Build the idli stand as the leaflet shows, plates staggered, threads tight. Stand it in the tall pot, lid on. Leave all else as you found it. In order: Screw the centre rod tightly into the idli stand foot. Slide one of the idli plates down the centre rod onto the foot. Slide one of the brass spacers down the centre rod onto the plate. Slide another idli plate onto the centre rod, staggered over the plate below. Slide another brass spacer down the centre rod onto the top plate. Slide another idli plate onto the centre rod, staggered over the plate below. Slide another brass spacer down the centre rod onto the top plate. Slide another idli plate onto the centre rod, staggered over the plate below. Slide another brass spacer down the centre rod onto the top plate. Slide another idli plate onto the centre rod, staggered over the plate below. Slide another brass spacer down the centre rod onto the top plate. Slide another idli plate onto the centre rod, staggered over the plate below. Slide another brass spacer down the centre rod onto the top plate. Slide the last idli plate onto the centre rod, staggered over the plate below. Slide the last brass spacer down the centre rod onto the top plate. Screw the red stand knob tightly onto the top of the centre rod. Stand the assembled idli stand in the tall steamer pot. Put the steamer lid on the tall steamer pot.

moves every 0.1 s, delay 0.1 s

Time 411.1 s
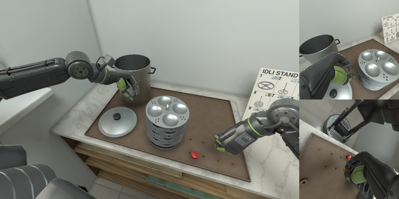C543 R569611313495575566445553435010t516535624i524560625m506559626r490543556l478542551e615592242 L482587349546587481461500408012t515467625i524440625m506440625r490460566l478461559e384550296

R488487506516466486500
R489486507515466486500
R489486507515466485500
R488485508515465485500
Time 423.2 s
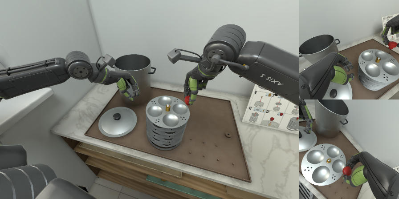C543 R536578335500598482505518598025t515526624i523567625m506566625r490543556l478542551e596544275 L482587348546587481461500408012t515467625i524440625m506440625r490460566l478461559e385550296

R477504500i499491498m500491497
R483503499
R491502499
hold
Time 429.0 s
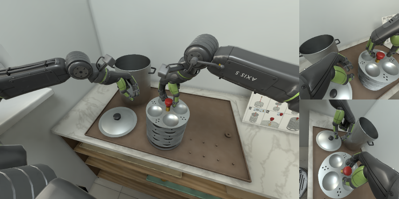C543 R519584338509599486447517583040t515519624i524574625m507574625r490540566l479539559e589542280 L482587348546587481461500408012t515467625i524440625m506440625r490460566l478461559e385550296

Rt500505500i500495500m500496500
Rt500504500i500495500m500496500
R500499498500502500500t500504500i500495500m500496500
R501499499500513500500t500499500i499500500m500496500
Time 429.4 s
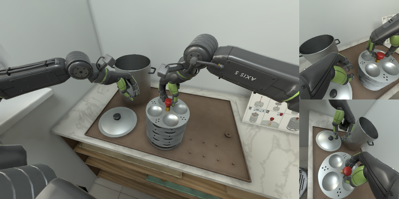C543 R519584338509599485448517583029t515525625i524568626m507568625r490540566l479539559e588542280 L482587348546587481461500408012t515467625i524440625m506440625r490460566l478461559e385550296

R502499499500526500500t500502499i499498499m499500500
R502499498500538499500t502510498i499495499m500497499r500500499
R503499498500546499500t502518496i499491498m500494498r500500497l501501498
R503499499501550499500t503521494i499488497m500491497
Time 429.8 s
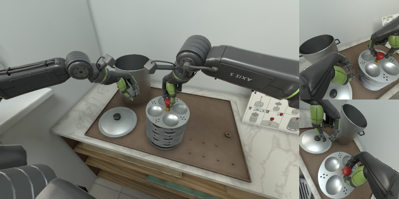C543 R519584338502598482489518598027t514526624i524568626m506567625r490540565l479539559e586538280 L482587348546587481461500408012t515467625i524440625m506440625r490460566l478461559e385550296

R503499499501551500500t503514497i499491498m499494498r500500497l501500497
R503499499500551500500r500500497l500500498
R503499498500551500500t503516496i498490498r500500497l500500498
R503498498500551499500t503519495i498490497m500495498r500500497l500500498
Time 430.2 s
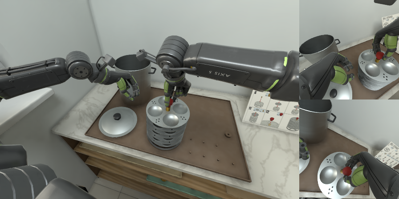C543 R519584338489598486560518578025t514526624i524567626m506565625r490540561l479539556e576532283 L483587348546587481461500408012t515467625i524440625m506440625r490460566l478461559e385550296

R503498498500549499500t504521494i498489497m500494498r500500497l500501498
R503499498500542500500l500501498
R503499498500532500500t503516496i499492498m500496498
R503498498500518500500t501505499i500497499m500499499r500500501l500499500
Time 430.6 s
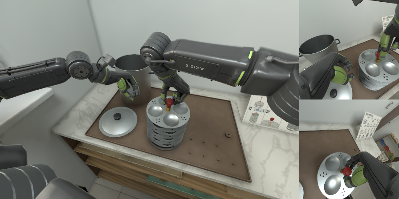C543 R520584338483598496596517523025t513526624i524566626m506565625r490540558l479540553e564532285 L483587348546587481461500408012t515467625i524440625m506440625r490460566l478461559e386550296

R503498499500507500500t500499500i500501500m500501500l500499501
Rt500497500i500504500m500504500
Rt501496500i500506500m500506501
Rt502496500i500507500m500507501r500500502l500500503
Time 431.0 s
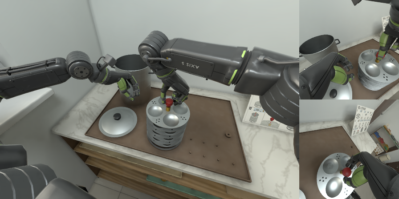C543 R520584338483599498598517512032t512521625i524569626m506568624r490540559l478539554e561532286 L483587348546587481461500408012t515467625i524440625m506440625r490460566l478461559e385550296

Rt503497500r500500504l501500504
Rm500503500r500500504
Rt501501500r500501503
Rr500500502l500500502
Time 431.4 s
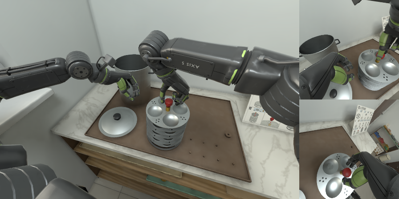C543 R520584338483599498598517512041t515518625i524574626m506574625r491540563l479539558e561532286 L483587348546587481461500408012t515467625i524440625m506440625r490460566l478461559e385550296

R500499498500497500500r500500502
R500499498500486500500
R501499499500473501500
R501499500500461501500
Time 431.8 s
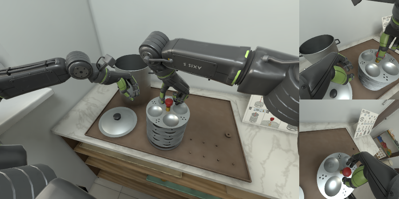C543 R520584337484599495595517527040t515519625i524574626m506574625r491540565l479539559e563532285 L483587348546587481461500408012t515467625i524440625m506440625r490460566l478461559e385550296

R500500500500452501500m501500500
R499500500500448501500
R498499500500448500500
R498498499500447500500
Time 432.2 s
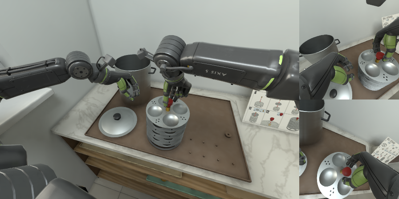C543 R519584338490598485553518583040t515519625i524574626m507574625r491540566l479539559e574531283 L483587348546587481461500408012t515467625i524440625m506440625r490460566l478461559e385550296

R498499498500447501500
R498499498500447501500
R498499498500449500500
R499499498500457500500
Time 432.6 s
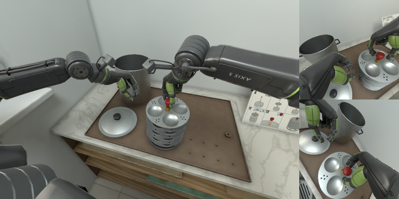C543 R519584338504598483477518596040t515519625i524574626m507574625r491540566l479539559e586537280 L482587348546587481461500408012t515467625i524440625m506440625r490460566l478461559e385550296

R499499498500466501500
R500499498500481501500
R501499498501494500500
hold
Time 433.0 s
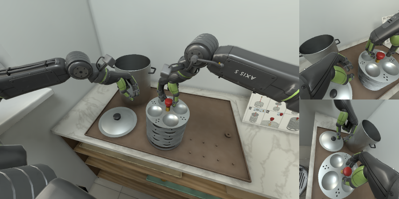C543 R519584338510598486440517578040t515519625i524574626m507574625r491540566l479539559e588542280 L482587348546587481461500408012t515467625i524440625m506440625r490460566l478461559e385550296

hold
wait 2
Rt500506500i499494500m500495500
hold
R501499498t500506500i500494500m500495500
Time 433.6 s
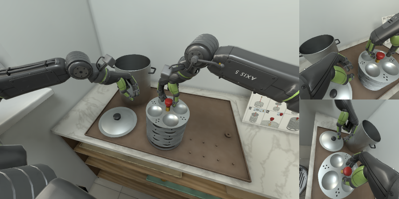C543 R519584338511599487440517578037t515521625i524573626m507573625r491540566l479539559e588542280 L482587348546587481461500408012t515467625i524440625m506440625r490460566l478461559e385550296

Rt500505500i500494500m500495500
Rt500500499i500499500m500495500
Rt500505498i499497499m499498499
Rt501514497i499494498m499496498r499500498l500500498
Rt501519495i499491497m499493497r499500497
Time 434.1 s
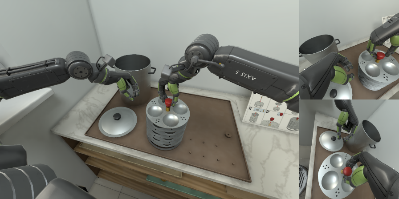C543 R519584338511599487440517578028t515525624i523567626m506568625r491540565l479539559e589542280 L482587348546587481461500408012t515467625i524440625m506440625r490460566l478461559e385550296

Rr500500497l501500497
Rt501518495i499490497m500492497r500500497
R501498499500508500500i499490498r500500497l501501498
R502498499500521500500r500500497l500500498
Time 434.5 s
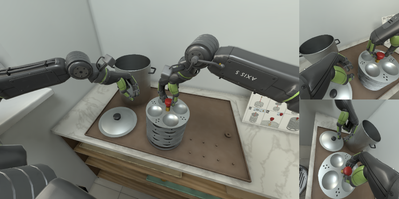C543 R519584338510599486442517579026t515527624i524567625m506567625r490540562l479539556e589542280 L482587348546587481461500408012t515467625i524440625m506440625r490460566l478461559e385550296

R502499499500535500500
R503499499500546499500t502518495r500501497l500500498
R504499499500553499500i498490497l500501498
R504499499500555500500t503519495m500491497r500501498l500501498
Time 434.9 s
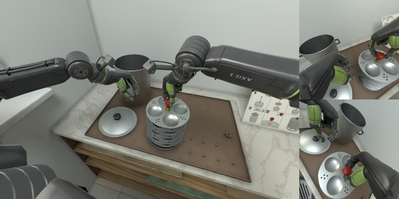C543 R519584338501598483494517598025t515527624i525567626m506567625r490541558l479540553e586537280 L482587348546587481461500408012t515467625i524440625m506440625r490460566l478461559e385550296

R505499499500555500500r500501498
R505498498500555499500t502520494l500501499
R504498497500556499500
R504498497500556499500t501521494i498490497m500493498r499502499l500501499
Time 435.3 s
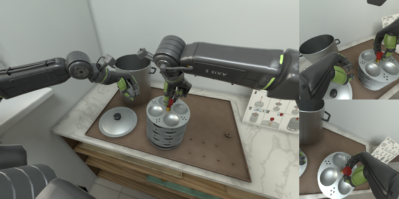C543 R520584338488598488569517570025t516526624i524566625m506566625r490542556l478541552e575531283 L483587348546587481461500408012t515467625i524440625m506440625r490460566l478461559e385550296

R503498497500550499500
R503498496500541500500
R503499497500527500500t501510498i499495499m500496499r500499500
R503499498500512500500t501500500i501500500m500499500
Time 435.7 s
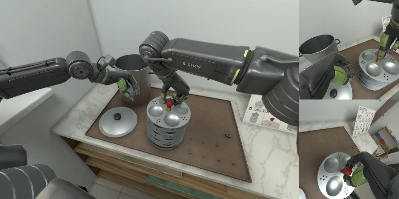C543 R520584337483599498598517510025t515526624i524566625m506566625r490543556l478542551e562532285 L483587348546587481461500408012t515467625i524440625m506440625r490460566l478461559e386550296

Rt501498500i500503500m500502500
R502499498t500498500i500505500m500505500
R501499498500500501500t500497499i500508500m500508500r500499502l501499502
Rt499498499i500506500r500499503l500499503
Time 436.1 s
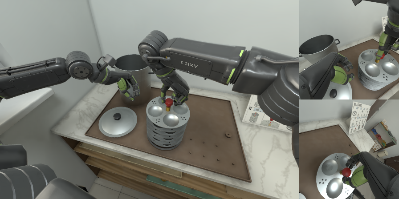C543 R520584337483599499599517504035t516520625i524570625m506569625r490542556l478542551e560532286 L483587348546587481461500408012t515467625i524440625m506440625r490460566l478461559e385550296

Ri499503500r500499507l501498506
Rr500499506
R500499499500492500500t500501500r500500503l500500503
R500499500500479500500r500500502l500500502
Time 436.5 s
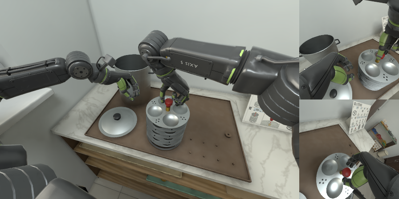C543 R520584337483599499598517506041t515518624i524574625m506574625r490540563l478539557e560532286 L483587348546587481461500408012t515467625i524440625m506440625r490460566l478461559e385550296

R500499500500465501500r500500502
R500499500500454501500r500500502
R500499500500448501500r500500502l501500501
R499499499500446501500
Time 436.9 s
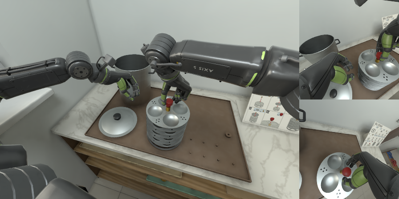C543 R520584338486598490579517559040t515519624i524574625m506574625r490541565l478539558e568531284 L483587348546587481461500408012t515467625i524440625m506440625r490460566l478461559e385550296

R498499499500445500500
R498499499500445500500
R498499499500445501500
R498499498500445501500
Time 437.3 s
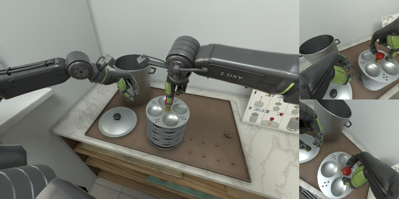C543 R519584338499598483509517598040t515519624i524574625m506574625r490541566l479539559e582533281 L483587348546587481461500408012t515467625i524440625m506440625r490460566l478461559e385550296

R498499497500450500500
R499499498500459500500
R499499498500473501500
R500499498500488501500
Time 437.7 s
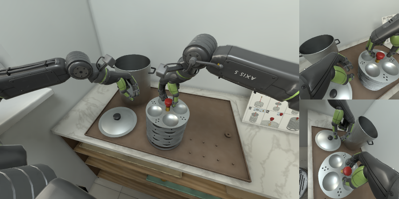C543 R519584338510598485445518582040t515519624i524574625m506574625r490541566l479539559e588541280 L482587348546587481461500408012t515467625i524440625m506440625r490460566l478461559e385550296

hold
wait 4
R501499498
hold
R501499498
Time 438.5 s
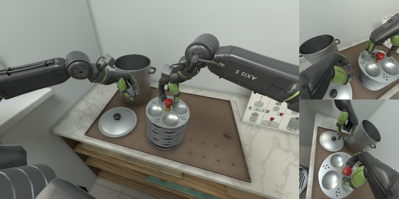C543 R519584338510598486440517578040t515519624i524574625m506574625r490541566l479539559e589542280 L482587348546587481461500408012t515467625i524440625m506440625r490460566l478461559e385550296

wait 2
Rt500505500i500495500m500495500
hold
Ri500495500m500495500
Rt500504500i500495500m500495500
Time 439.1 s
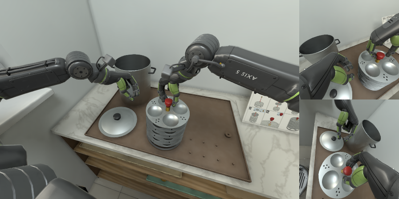C543 R519584338510598486440517578032t515523624i524570625m506570625r490541566l479539559e589542279 L482587348546587481461500408012t515467625i524440625m506440625r490460566l478461559e385550296

Ri500495500m499500500
Rt500504500i500501500m500501500
R501499498t500503499i500498499m500497499
Rt500510497i499494498m500493498r500500498l500500498
Rt501512497i499491498m500492498r500500497
Rt501512497r500500497l501500497
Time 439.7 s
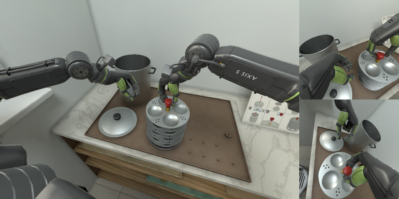C543 R519584338510599486440517578027t515526624i524568625m506568625r490541565l479539559e589542279 L482587348546587481461500408012t515467625i524440625m506440625r490460566l478461559e385550296

Rt501513497i499492498m500493498r500500497
Rr500500497l501501498
R501499498500507500500i499492498r500500497l500500498
R502499499500521499500t501514496m500492497r500500497l500500498
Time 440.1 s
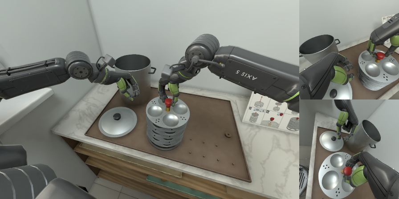C543 R519584338510599486440517578026t515526624i524567625m506567625r490540561l479540556e589542279 L482587348546587481461500408012t515467625i524440625m506440625r490460566l478461559e385550296

R503499499500535499500l500500498
R503499499500546499500t502516496i498491498r500501497l500501498
R504499499500553499500t502518495i498490498m499491497l500501498
R504499498501555500500
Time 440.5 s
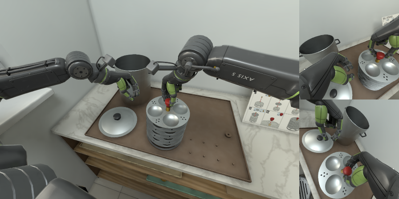C543 R519584338503598483484518597025t515527624i524567625m507567625r490541558l479540553e586536280 L483587348546587481461500408012t515467625i524440625m506440625r490460566l478461559e385550296

R505499498501556500500i498490497r500501499l500501499
R505499498500555499500
R505499497500555499500
R504499497500555500500r499501499
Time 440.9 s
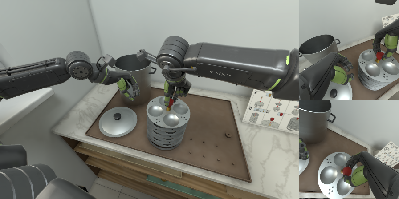C543 R520584338489599487562517577025t517526624i524566625m506566625r490542557l478542551e575531282 L483587348546587481461500408012t515467625i524440625m506440625r490460566l478461559e386550296

R504498497500551500500
R503499496500542500500
R502499496500528500500t500510498i500496499m500496499
R502499497499512500500t501500500i501500500m501500500
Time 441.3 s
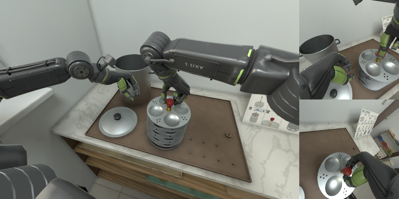C543 R520584337483598498597517515025t516526624i523566625m506566625r490542556l478542551e563531285 L483587348546587481461500408012t515467625i524440625m506440625r490460566l478461559e386550296

Rt500498500i500502500m500502500r501500500
R502499498t500498499i499505500m500505500
Rt499497499i499507500m500508500r500499502l500499501
Ri500506500r500497503l500500503
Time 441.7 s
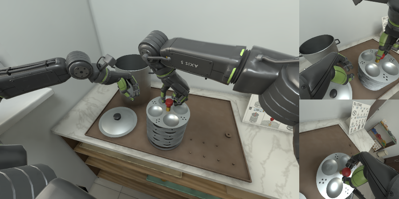C543 R520584337483599499598517504033t517520625i524568625m506568625r490542556l478542551e560532286 L483587348546587481461500408012t515467625i524440625m506440625r490460566l478461559e385550296

Rt498499500r500499506l500499503
Rr500499504l501497504
R500499499500492500500m500501500r500500503l501498505
R500499499500479500500t500501500r500500502
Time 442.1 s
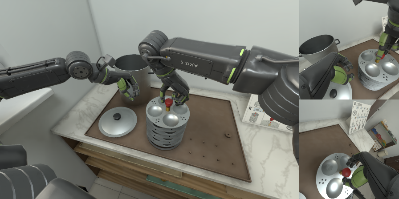C543 R520584337483599499598517504041t515518624i523574625m506574625r490540561l478540555e560532286 L483587348546587481461500408012t515467625i524440625m506440625r490460566l478461559e385550296

R501499500500465501500r500500502
R500499500500454501500r500500502l500500502
R499499500500448501500r500500502
R499499500500445501500r500500502
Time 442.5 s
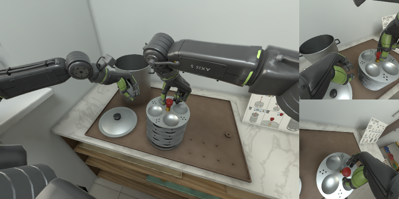C543 R520584338485598491585517550041t515519624i524574625m506574625r490540564l479539559e568530284 L483587348546587481461500408012t515467625i524440625m506440625r490460566l478461559e385550296

R498499499500445501500
R498499499500446500500
R498499499500445500500
R498499498500445501500
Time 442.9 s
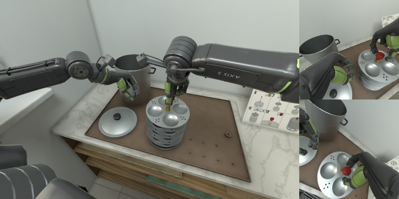C543 R519584338497598483519517597041t515519624i524574625m506574625r490540566l479539560e582533281 L483587348546587481461500408012t515467625i524440625m506440625r490460566l478461559e385550296

R498499497500450501500
R499499498500459501500
R500499498500473500500
R500499498501488500500
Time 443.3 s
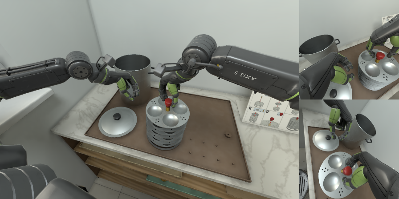C543 R519584338509598485449517584041t515519624i524574625m506574625r490540566l479539560e588541279 L482587348546587481461500408012t515467625i524440625m506440625r490460566l478461559e385550296

hold
R501499498500500500500
hold
Rt500505500i500496500m500496500
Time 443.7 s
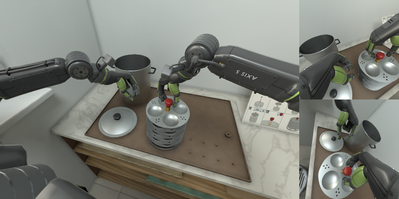C543 R519584338511599487440517578041t515519624i524574625m506574625r490540566l479539560e589542280 L482587348546587481461500408012t515467625i524440625m506440625r490460566l478461559e385550296

hold
Ri500496500m500496500
R500499498t500503500i500496500m500496500
Rt500503500i500496500m500496500
Rt500503500i500496500m500496500
